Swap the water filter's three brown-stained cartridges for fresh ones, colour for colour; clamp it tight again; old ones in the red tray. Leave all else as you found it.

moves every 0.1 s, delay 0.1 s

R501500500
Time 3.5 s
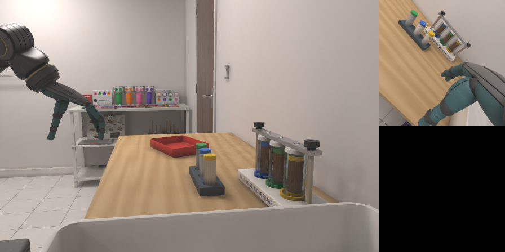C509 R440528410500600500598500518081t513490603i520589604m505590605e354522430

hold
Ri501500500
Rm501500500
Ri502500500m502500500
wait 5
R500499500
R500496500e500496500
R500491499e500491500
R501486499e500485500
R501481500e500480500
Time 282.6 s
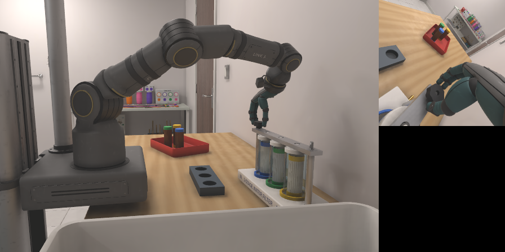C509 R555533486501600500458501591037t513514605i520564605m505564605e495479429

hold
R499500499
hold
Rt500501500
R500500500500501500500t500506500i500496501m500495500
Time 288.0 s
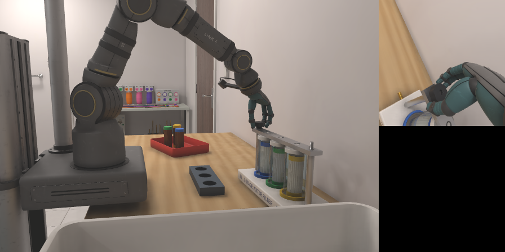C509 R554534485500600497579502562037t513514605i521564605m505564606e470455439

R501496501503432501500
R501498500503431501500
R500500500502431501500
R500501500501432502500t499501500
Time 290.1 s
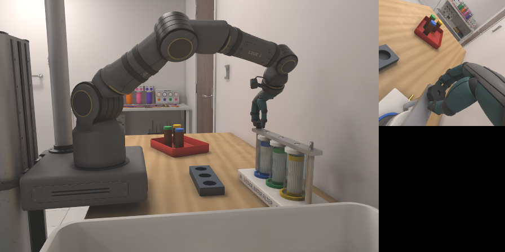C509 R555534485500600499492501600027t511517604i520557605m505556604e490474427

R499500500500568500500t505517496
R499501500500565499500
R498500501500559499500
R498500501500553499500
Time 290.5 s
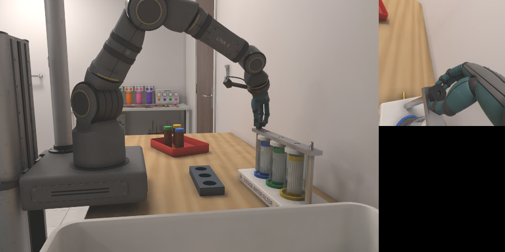C509 R555534485499600499567502574027t510518604i520557605m505557605e474457435

R498500501500549499500
R498499502500547500500
R499499502500548500500t507515497i499492499m500492498
R499499502499553499500
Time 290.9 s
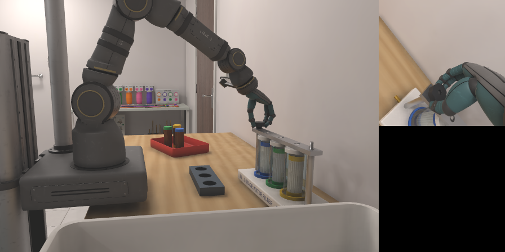C509 R554534485499600500598501522027t510519604i520559605m505558605e465452450

R500499502499560499500
R500499502498566499500i499490497
R500500502498568499500
R500500503498569499500
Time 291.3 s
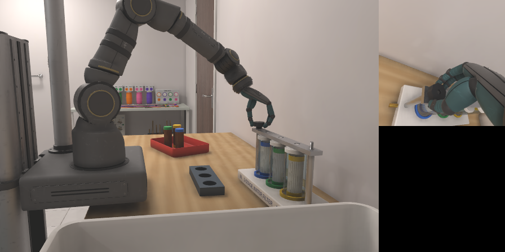C509 R554534484499600501589502455027t512519604i520559606m505558605e467454459

R500499503499569499500e539537532
R500499503499568500500
R500500502499567500500
R500500502499549500500
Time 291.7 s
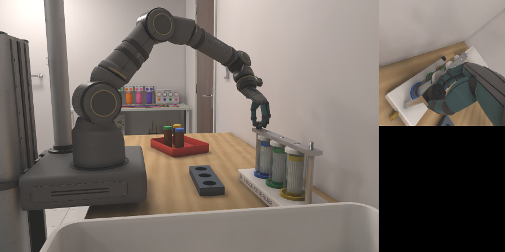C509 R554534484500600501527500404027t512518604i520559605m506557605e479466470

R500500502499527500500
hold
hold
hold
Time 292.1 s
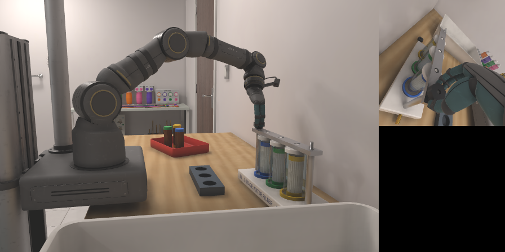C509 R554534485500600500483500401027t513518604i520559605m506557605e487476474

R501500500500500500500
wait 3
Ri498491498
R501500500500498500500t502507499i499496499m500496499
R502499501500495501500t500499500i501500500m500501500
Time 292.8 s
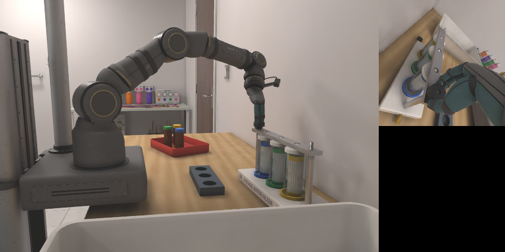C509 R554534485501600500483500401027t513518604i520559605m506557605e487476474

R502499500500487501500i501501500
R502499500500476501500t500499500i500501500m500502500
R501499499500460500500t500498500i500502500m500502500
R501499499500445500500t500497500i500503500m500503500
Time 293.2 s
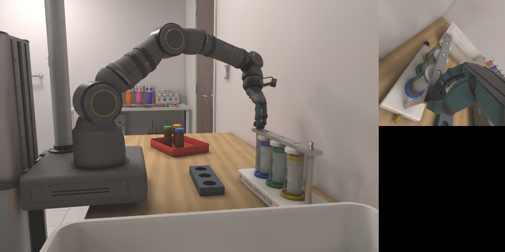C509 R554534485500600500501500400031t513516605i521561605m505560605e485473473

R501499499500436500500t500497500
R501499499500432500500t500498500m500503500
R500500499500432500500t500499500
R500500500501433500500t500501500i499501500
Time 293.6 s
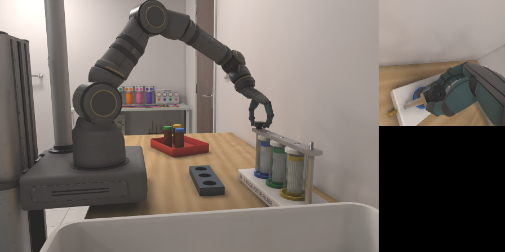C509 R555534485500600500570500429037t513514605i521563605m505563606e473459466

R500500500501437500500
R501500500501441500500
R502500500501445500500
R502500500500449500500
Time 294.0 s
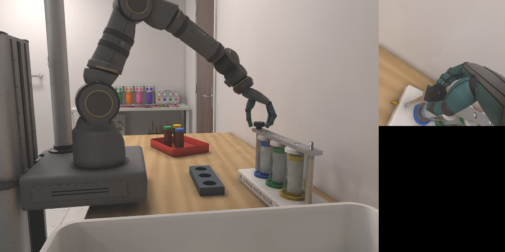C509 R554534485499600499600501497037t513515605i520564605m505564606e464453455

R503500500501452500500
R503500500501450500500
R503499501502445500500e530517450
R502497501502440500500
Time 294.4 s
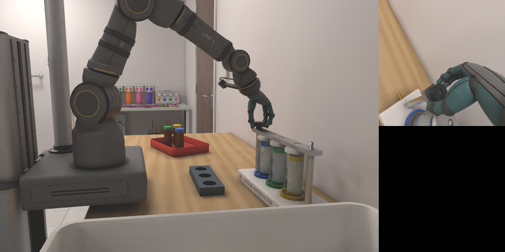C509 R554535485499600497584502554037t513515605i520564605m505564606e467453445

R502496501503436501500
R501496501503433501500
R501498501502432501500
R500499500502431501500t499500500
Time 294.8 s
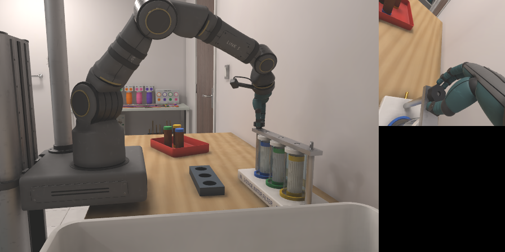C509 R555534485501600498522501598037t513514605i520564605m505564606e481464429

R499501500501432502500
R499502499500442502500
R499502499500464502500
hold
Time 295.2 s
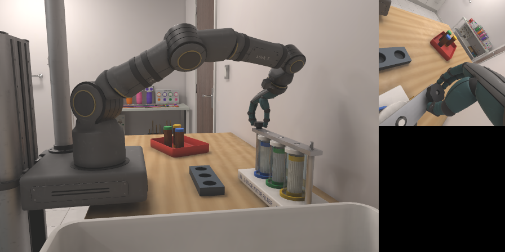C509 R555534486501600500448501586037t513514605i520564605m505564606e497481433

hold
hold
R499500500
hold
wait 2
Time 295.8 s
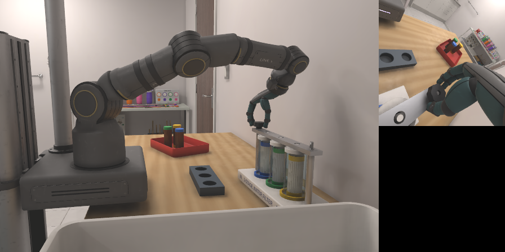C509 R554534486500600500443500582037t513514605i520564605m505564606e500485436

Rt500506500i500495500m500494500
R500499500500502500500
R500499500500503500500t500500499i500495500m500494500
R500499500500506500500t500499500i500495500m500495500
R500500500500512500500t500501500i500497500m500499500
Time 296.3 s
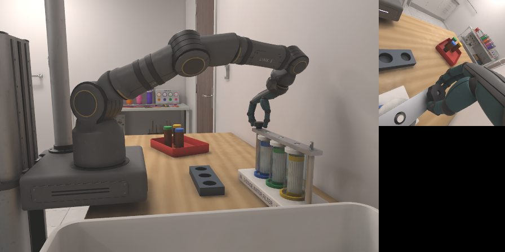C509 R554534485500600500444500583031t512515605i520559605m505558606e499484436

R500500499500522500500t501508499m500498499
R500500499500538500500t501515498i500497499m500496498
R500499500500553500500t502518496i499495498m500494497
R499499500500563500500i499494498
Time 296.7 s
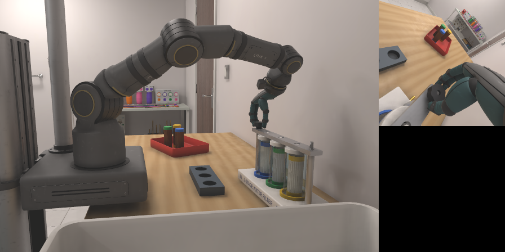C509 R555534485500600499473501596028t511517605i520557605m506556605e495479431

R499499500500568500500t504517496i499493498m499492497
R499500500500569500500m499492498
R498500500500568500500
R498500501500562499500t506517497m500493498
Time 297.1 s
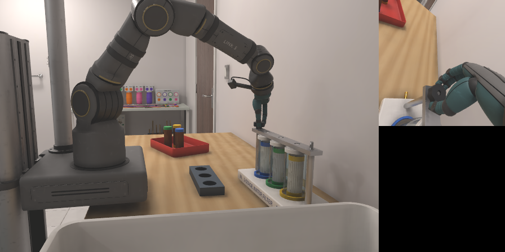C509 R555534485499600499551501586027t510517604i520557605m505556605e479462430

R498500501500555499500
R498500501500550499500
R498500502500548500500
R498500503500547500500
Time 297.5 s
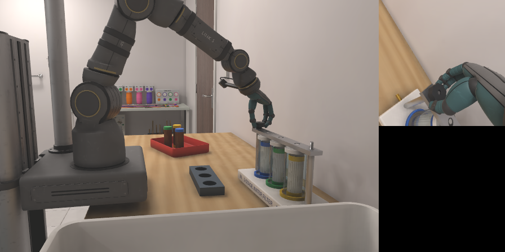C509 R555534484499600499594501535026t510518604i520558605m505557605e467453446

R499500503500550499500
R499500502499557499500
R500499502499563499500t506515497i498490498m500490497
R500499502498567499500
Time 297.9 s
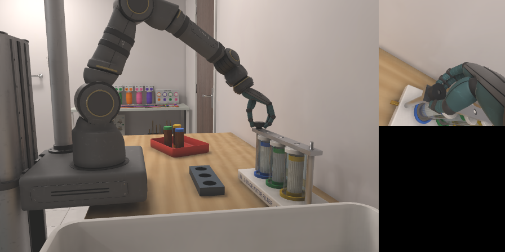C509 R554534484499600501596502473026t511519605i520559605m505557605e465453456

R500500503498568499500
R500500503498569499500
R500500503499569500500e540541530
R500500502499568500500
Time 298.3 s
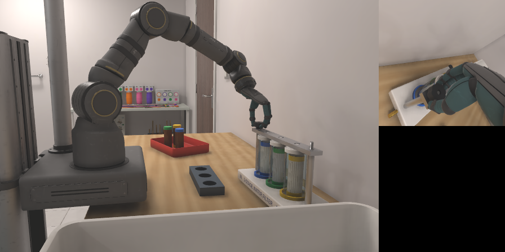C509 R554534484500600500546500411027t512518605i519558605m505556605e473460468

R500500502499559500500
R500500502499538500500
hold
R501500501500505500500
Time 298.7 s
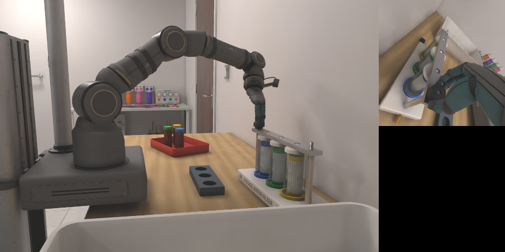C509 R554534485500600500485500401027t512518605i519558605m505556606e486475475

R501500501
hold
R501500500
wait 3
R501500500500498500500t503511497i500494498m500495498
R501500501500495500500t501503500i500498500m500498500
